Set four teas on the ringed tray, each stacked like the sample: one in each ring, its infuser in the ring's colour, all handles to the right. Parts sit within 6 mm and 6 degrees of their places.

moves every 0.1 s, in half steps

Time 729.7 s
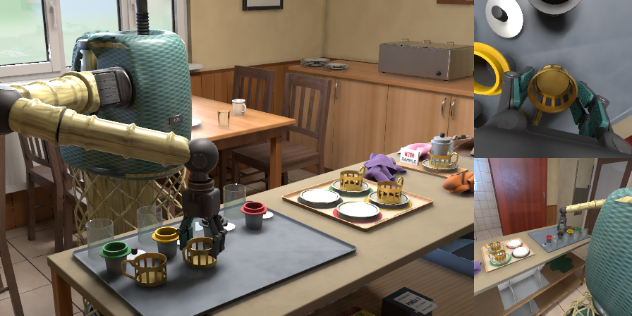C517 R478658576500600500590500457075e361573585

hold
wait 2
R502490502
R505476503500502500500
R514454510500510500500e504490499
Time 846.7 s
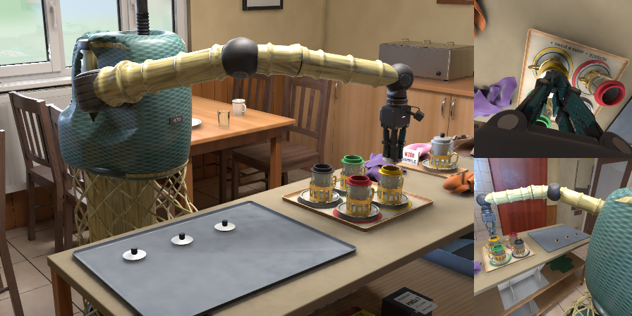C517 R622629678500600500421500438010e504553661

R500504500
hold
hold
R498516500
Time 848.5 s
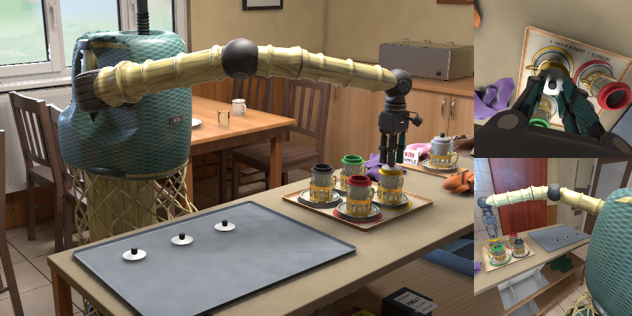C517 R620632678500600500421500438030e503553659

R433476472e449448429
R405490462e429440410
R388500455e418442403
R382508454e415448410
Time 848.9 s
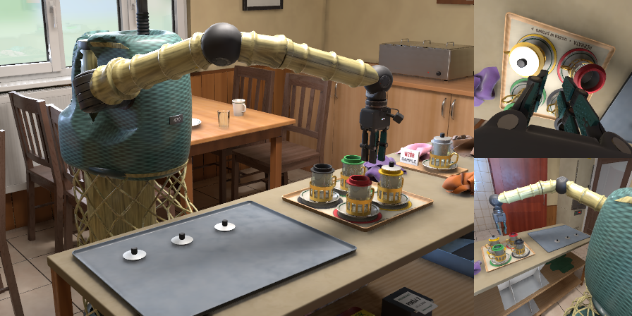C517 R602629671501600500421500438030e489541642

R380514454e412456414
R382516455e413464422
R382516454e412468429
R379516452e410474431
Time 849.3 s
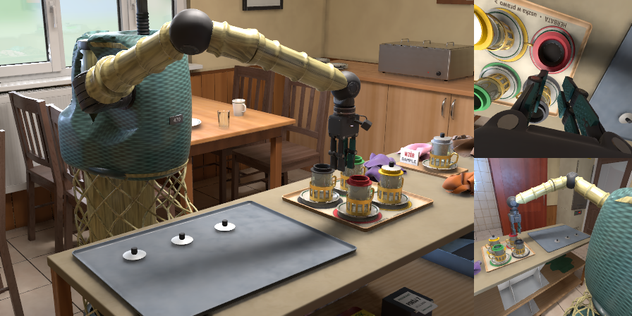C517 R576632661501600500421501438030e469532625

R382516454e409478437
R382518454e408480441
R380518454e404484444
R380516454e403486448
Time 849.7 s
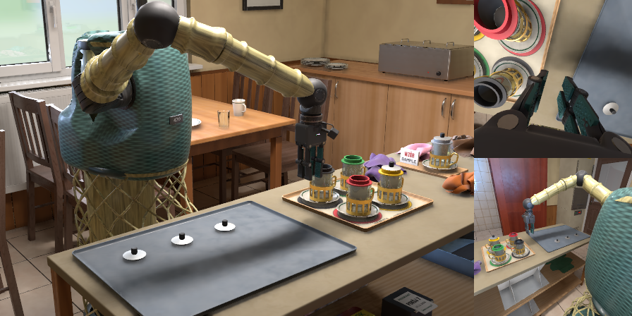C517 R551635651501600500421501438030e449527612

R379518452e402490452
R382518454e398494455
R382518454e397498459
R382518454e393502462
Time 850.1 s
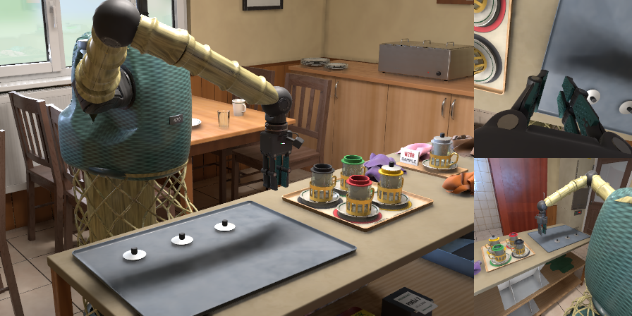C517 R525639641501600500421501438030e426525603

R382522455e391508464
R386530457e396514469
R395540460e407520474
R407546464e422524478
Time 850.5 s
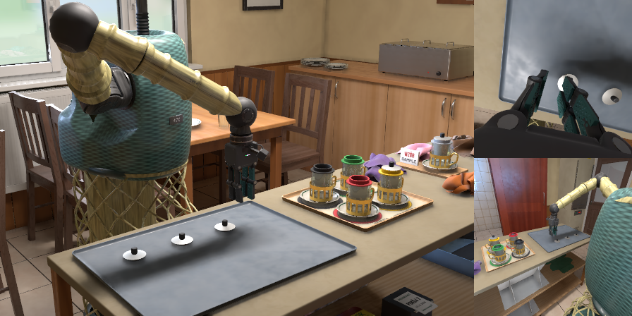C517 R501645632501600500421501438030e403528596

R436548476e451524481
R464542487e482520489
R485530494e499514494
R496518499
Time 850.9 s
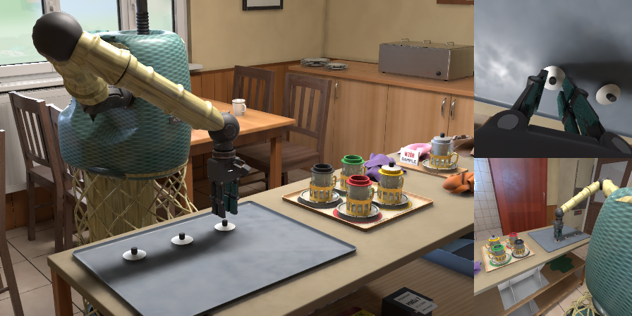C517 R492654629500600500421500438030e396532593

hold
R500502500
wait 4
R500498502
hold
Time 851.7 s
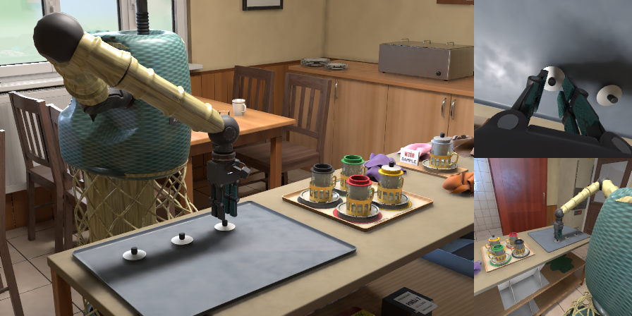C517 R491655628500600500421500438030e397533593

hold
hold
R503512504
R505524503
R505526503
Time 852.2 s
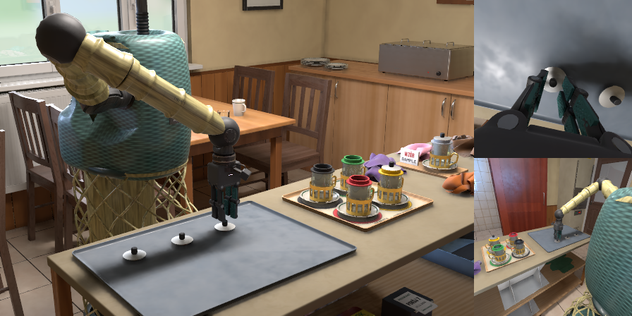C517 R492658629500600500421500438030e399533593

R502518502
R500512500
R500510500
hold
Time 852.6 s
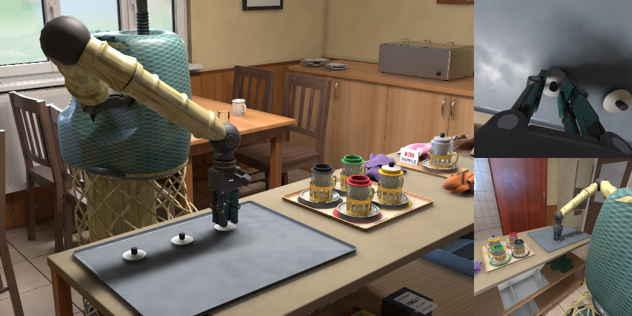C517 R492661629500600500421500438030e401534592

R500504500
R500502500500500500470
hold
R500498502
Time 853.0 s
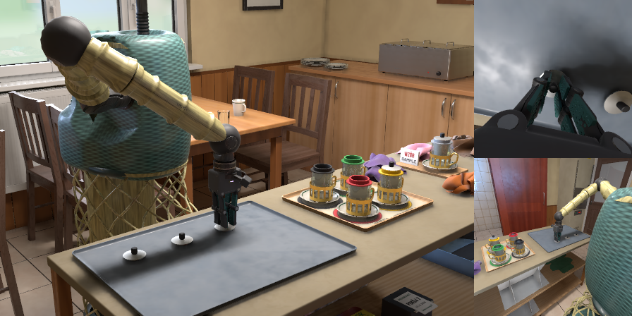C517 R492662629500600500421500438011e401535592

hold
hold
hold
R502488500e492502499
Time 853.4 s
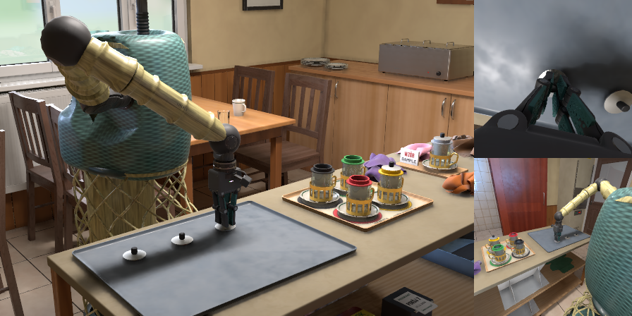C517 R492661629500600500421500438010e401535592

R504474501
R509450509
R523428521e500464514
R549418539e528460522
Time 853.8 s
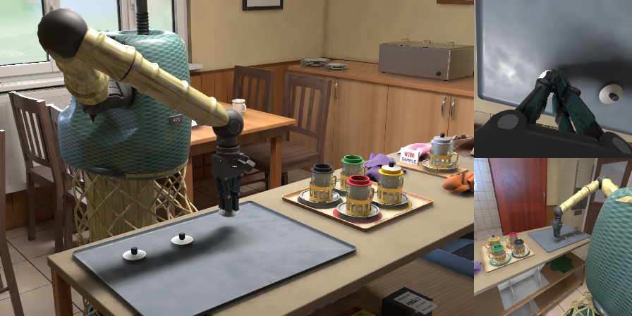C517 R496649632500600500421500438010e399530594

R571420554e559456529
R589436567e586462535
R598452574e601470539
R603468577e610480542
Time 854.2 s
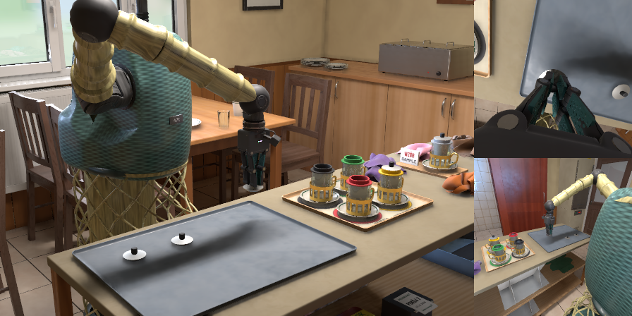C517 R515636646499600500421499438010e416522601

R603476579e610486544
R604482581e609494548
R606482581e605498553
R605482579e602502555
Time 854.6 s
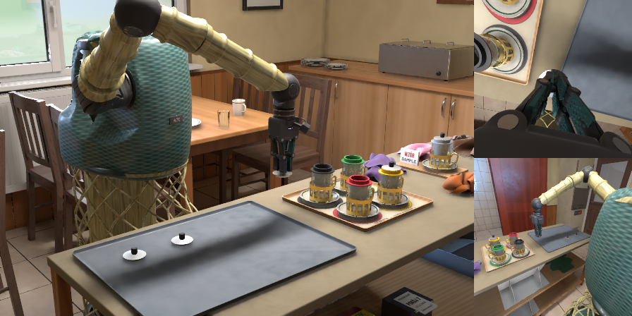C517 R537632663499600500421499438010e440520612

R603482579e600504557
R603482579e597506562
R606482581e593510567
R606482581e590516569
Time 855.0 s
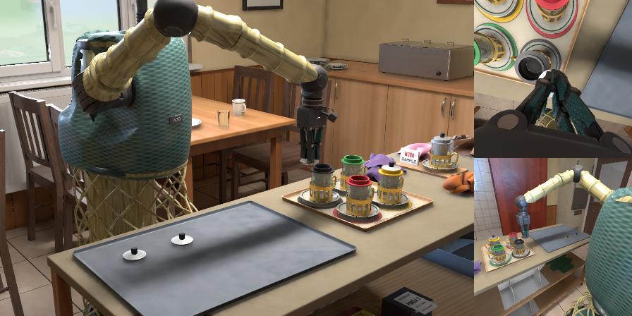C517 R557628678499600500421499438010e462521625

R605482579e586518572
R605484579e585522576
R603488577e583526578
R601492576e579532581
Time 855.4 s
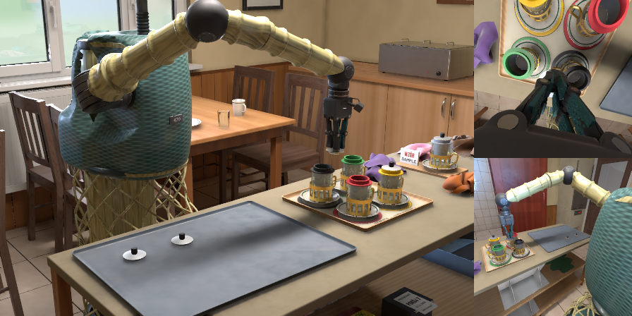C517 R583625698499600500421499438010e481526642

R594502571e573536580
R575512553e556536562
R550520535e539530543
R525520516e521520521
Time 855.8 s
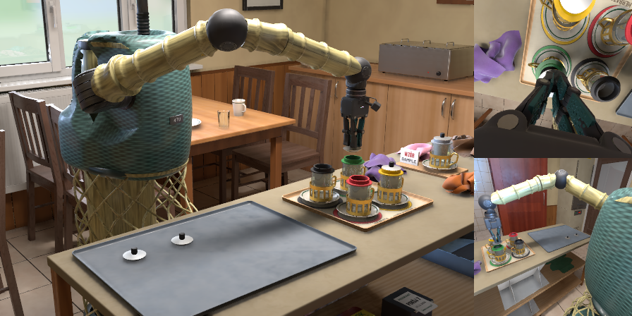C517 R597627708499600500421499438010e494534656

R509514505e509512507
R504506497
hold
R500500498
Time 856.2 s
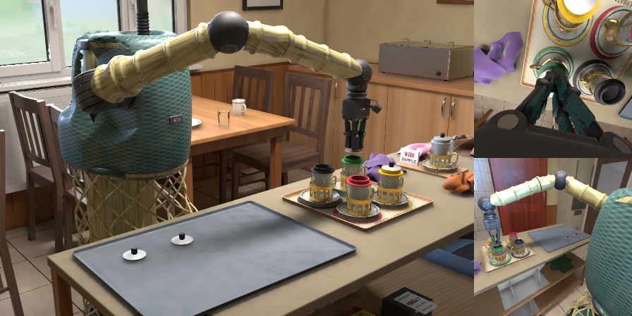C517 R597629708500600500421500438010e495535657

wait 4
R498500498
hold
hold
hold
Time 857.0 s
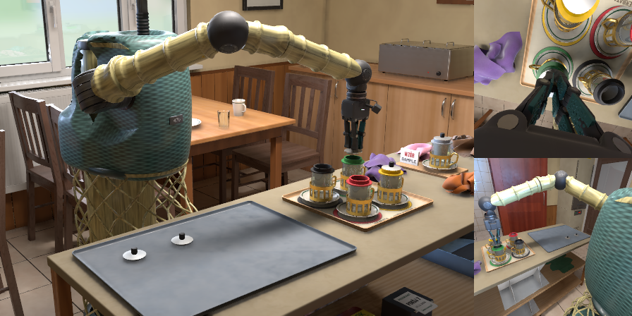C517 R597629708500600500421500438010e495535656

R500514500
R498526500
R498526500
R500518500
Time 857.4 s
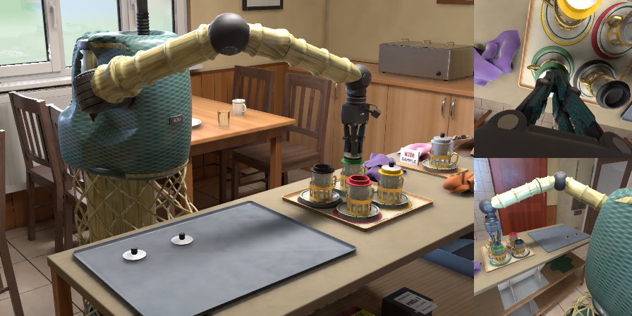C517 R597633708500600500421500438010e495537656

R500510500
R500506500500500500520
hold
hold
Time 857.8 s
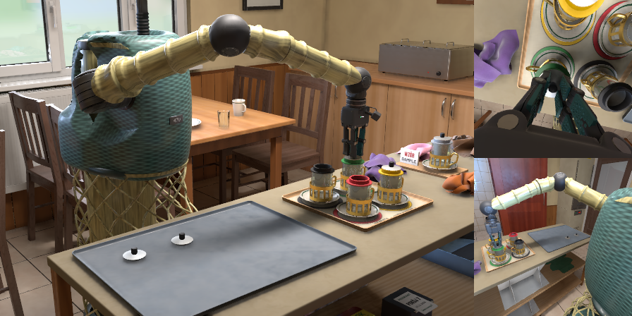C517 R597635708500600500421500438030e496537656

hold
hold
hold
R500490500
R498480500e495494495
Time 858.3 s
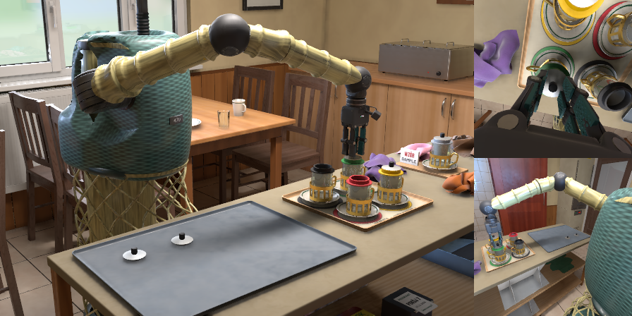C517 R597633708500600500421500438030e496537657

R486468490e485482484
R470466476e471470472
R443474456e452462451
R418490440e437462431
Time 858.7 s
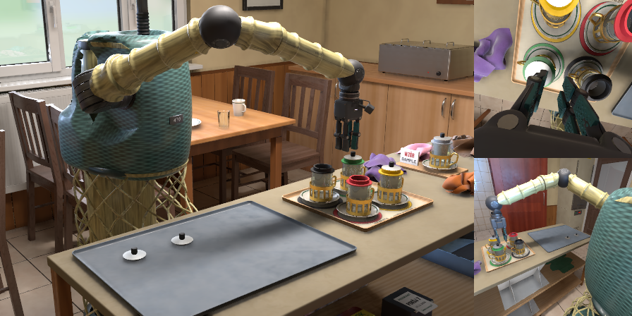C517 R588628701500600500421500438030e489531650

R406502427e427466420
R399510422e423470419
R399514422e419476423
R399514424e418480428
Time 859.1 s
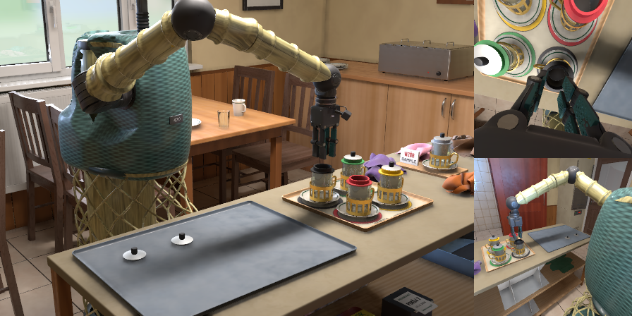C517 R567630685501600500421500438030e473524633

R399516424e416486430
R399516422e413486433
R399518422e411492435
R399516422e408494439
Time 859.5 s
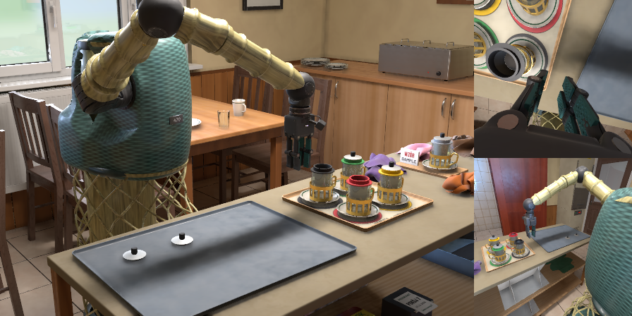C517 R548633671501600500421501438030e453521619

R401516422e406496444
R399518422e403500446
R401518424e399502449
R401516424e395506451
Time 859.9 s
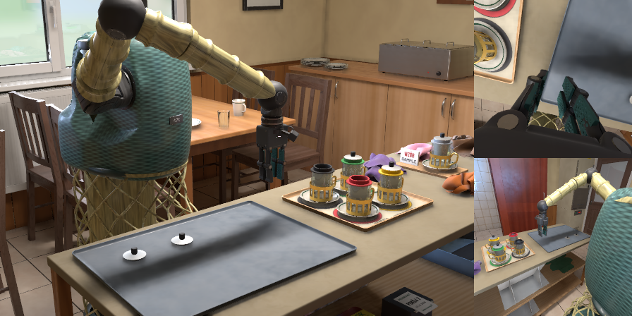C517 R524637652501600500421501438030e432521607

R401516424e394510456
R401516422e391512460
R401516422e385516465
R399518422e382522470
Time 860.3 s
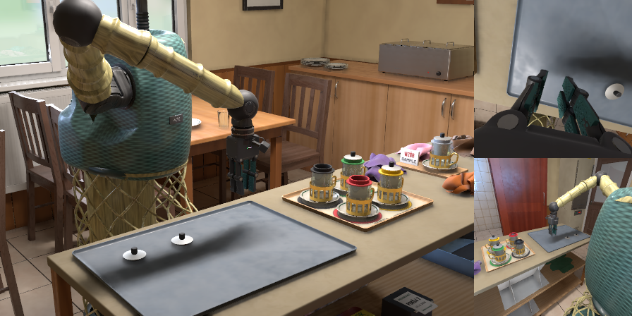C517 R505640638501600500421501438030e407524598

R399518424e381526474
R401516424e379530478
R401520424e378534484
R402524426e381540490
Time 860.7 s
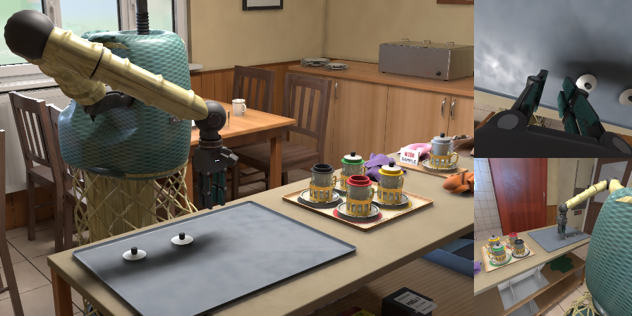C517 R480645620501600500421501438030e380531593

R408528429e388544495
R417534436e405544499
R438536453e433538498
R461532472
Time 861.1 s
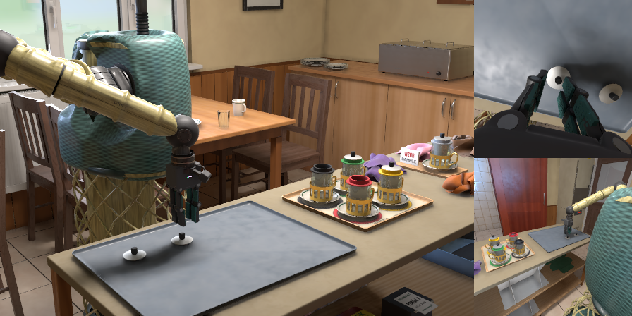C517 R465652608501600500421501438030e359541593

R481524485
R495514495
R500506498
hold
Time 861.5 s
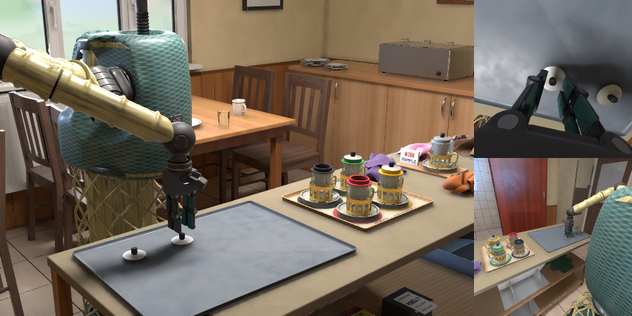C517 R463655607500600500421500438030e357542593

hold
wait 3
R503498504
hold
hold
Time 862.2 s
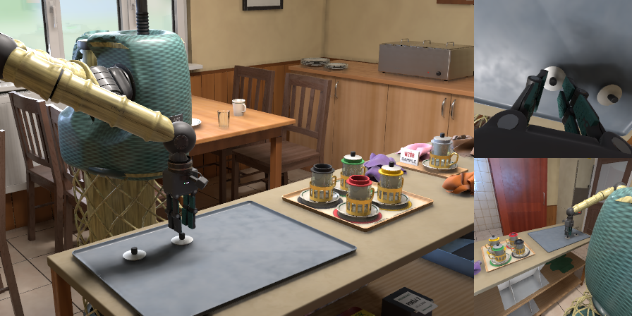C517 R463655607500600500421500438030e357542593

hold
R502512502
R502524502
R502526502
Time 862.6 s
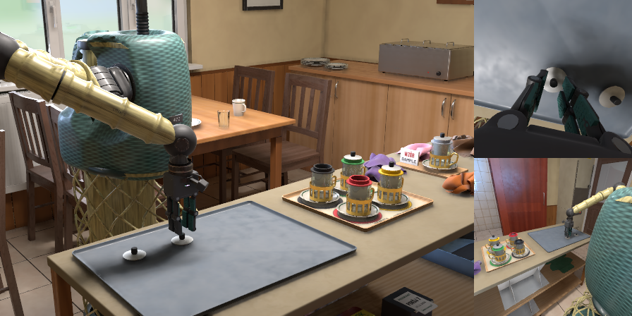C517 R464657607500600500421500438030e359542592

R500520502
R500514502
R500510500
R500506500
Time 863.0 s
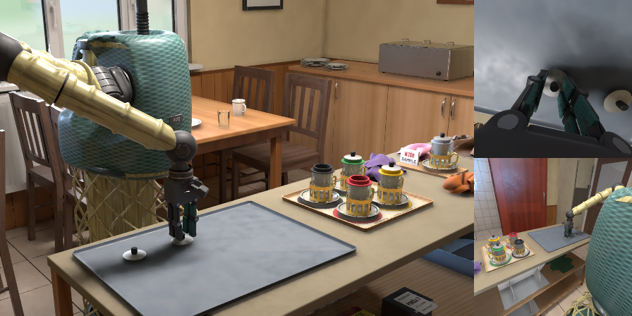C517 R464661607500600500421500438030e361543591

R500504500
hold
hold
R502498502500498500470
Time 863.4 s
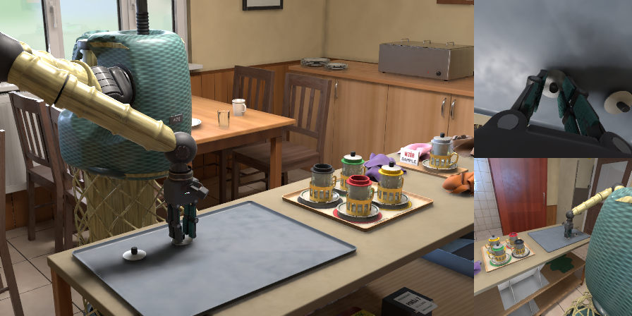C517 R464662607500600500421500438030e361543591

Re496508499
R500500502500500500500
hold
R500500500
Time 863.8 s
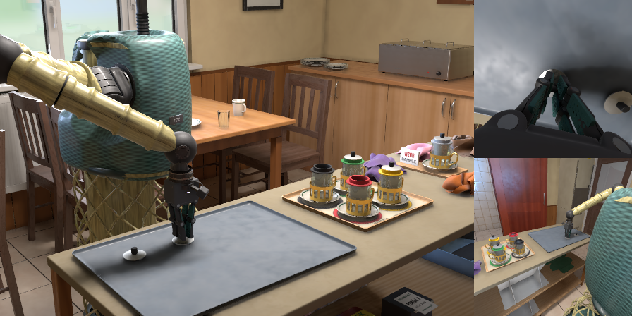C517 R464661607500600500422500438010e360544591

hold
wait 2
R500490502
R505478503
R528468512
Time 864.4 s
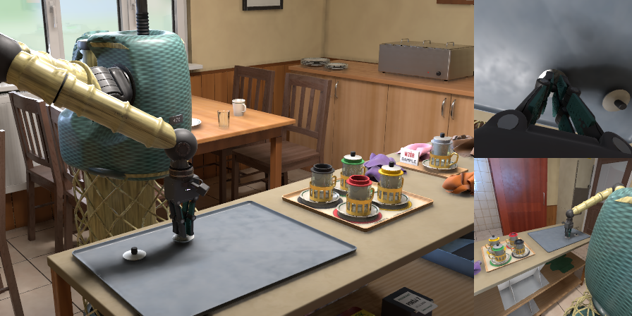C517 R465659607500600500422500438010e360543591

R556462522
R588462533e593460500
R607464540e611462501
R616466545e623464507
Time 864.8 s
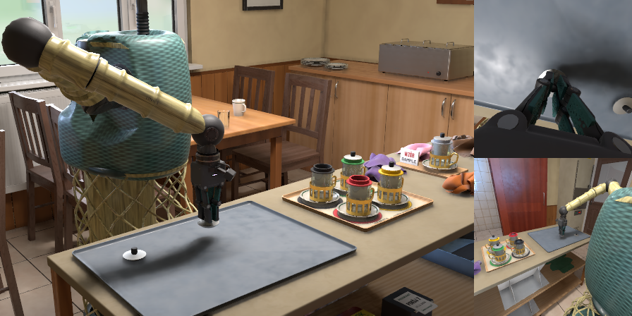C517 R481652613499600500422499438010e379535592

R618468545e621472512
R620470546e620476516
R620470546e617478522
R620472546e613484527
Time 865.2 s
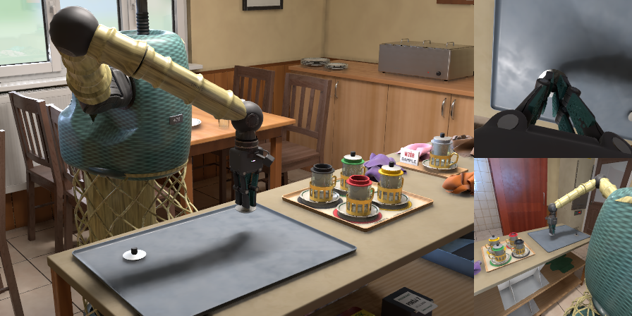C517 R510644624499600500422499438010e405529595

R620472544e610490530
R620472544e608494532
R620472546e605496536
R618472546e601500541
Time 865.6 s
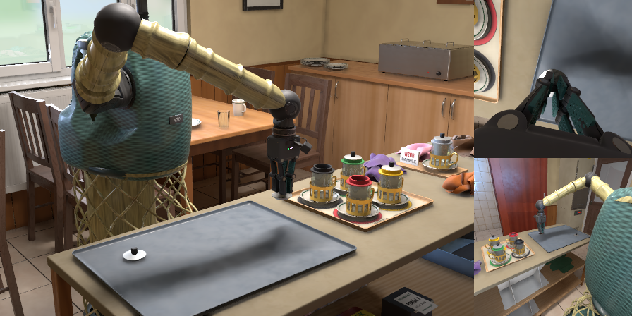C517 R536638634499600500422499438010e430528602

R620470546e600504545
R620472544e598508548
R620472544e597510552
R620472544e593512554
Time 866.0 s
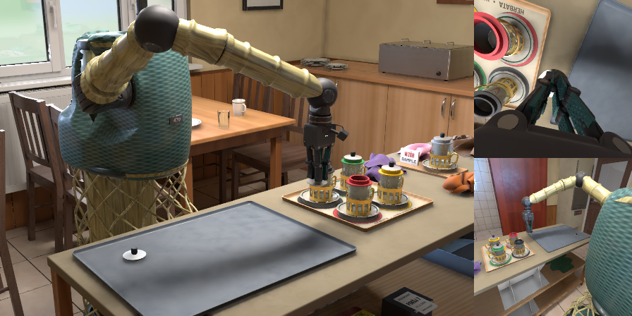C517 R562632643499600501422499438010e452529613

R618474546e594518558
R614478543e588520561
R607482540e582526560
R586490531e566524550
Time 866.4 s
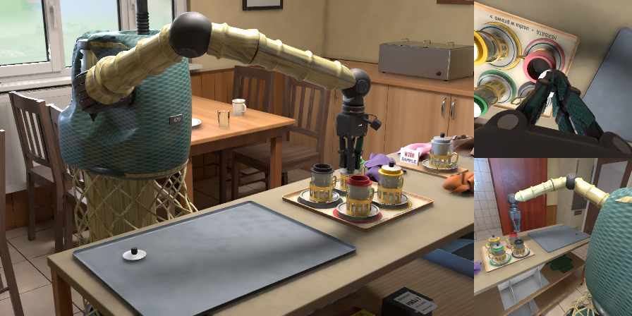C517 R585628653499600501422499438010e472534626

R560498521e546522535
R534502509
R514506502
hold
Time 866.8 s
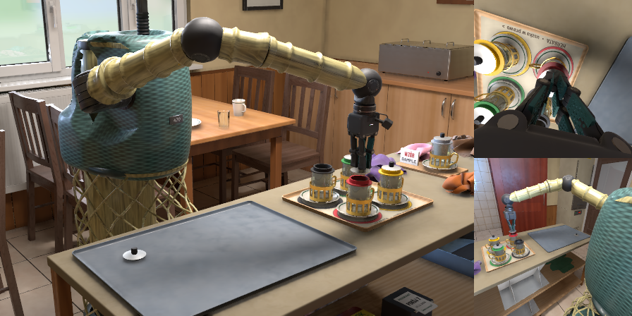C517 R592628655499600500422500438010e479538631

R500502500
hold
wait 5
R498514500
R496526501
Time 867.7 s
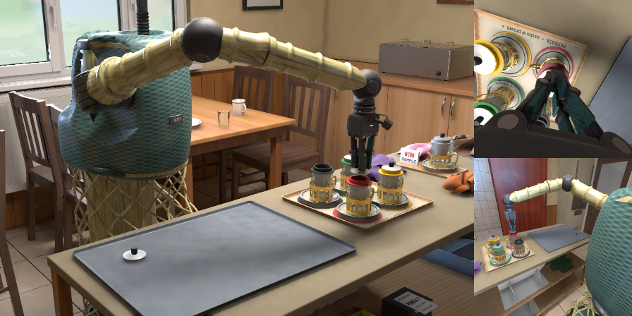C517 R592630655500600500422500438010e479538631

R496526501
R500516500
R500510502
R500506502500500498520
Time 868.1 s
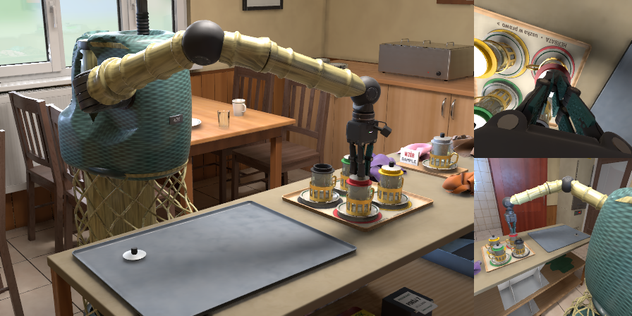C517 R591634655500600500422500438010e479540631

R500504500
hold
hold
hold
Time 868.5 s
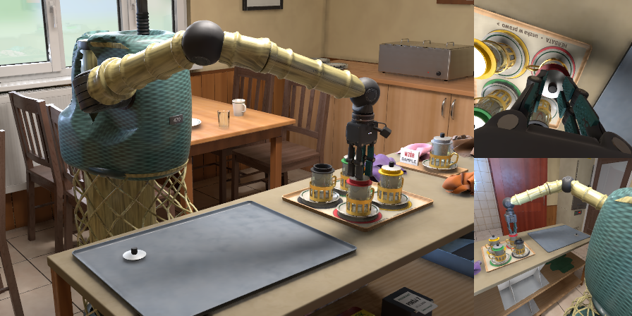C517 R591635655500600500422500438030e479540630

hold
R500488500
R498478498e496492499
R483468495e482484489
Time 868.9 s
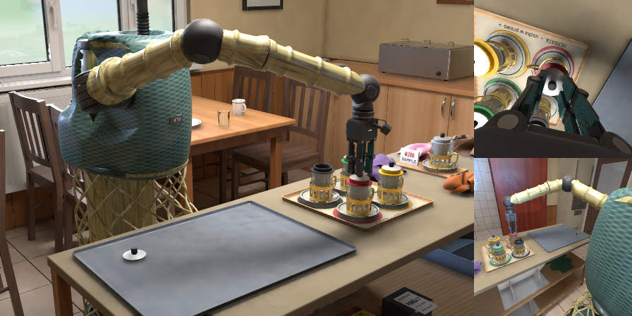C517 R591633654500600500422500438030e479539630

R463468485e466474477
R433476470e443466460
R406492458e420466443
R389504450500500502500e409472437
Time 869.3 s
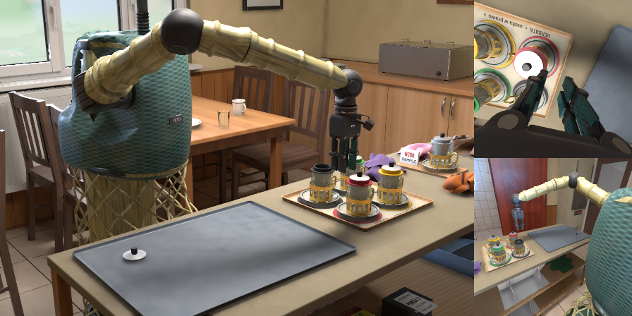C517 R575628648501600500422501438030e466532622

R385512447e405478438
R385516447e402482440
R385518447e400486445
R383520447e399490449
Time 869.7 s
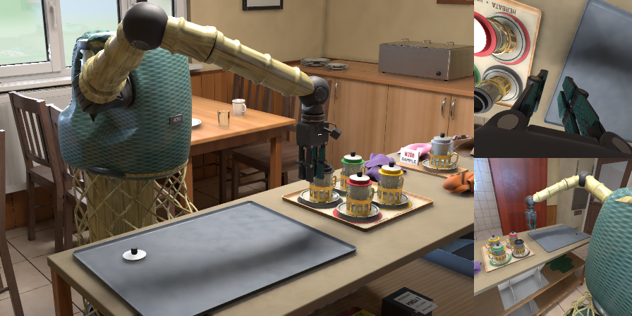C517 R550632636501600500422500438030e445528610

R383520447e398494453
R385518447e394498456
R385520447e393502460
R385520447e391506464
